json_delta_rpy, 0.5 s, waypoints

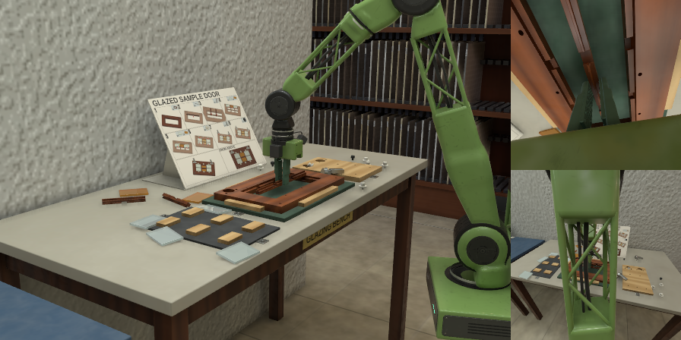R 619 -55 18, 0 0 -100, -92 39 0, 13. Base. Camera 364 1616 497, 19 -95 -25, -98 -20 0

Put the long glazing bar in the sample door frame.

{"arm": {"position": {"x": -0.3, "y": 0.1, "z": -12.8}, "grip": 0.08}, "base": {"forward": -0.1, "left": -0.2, "turn_left": 0.0}}
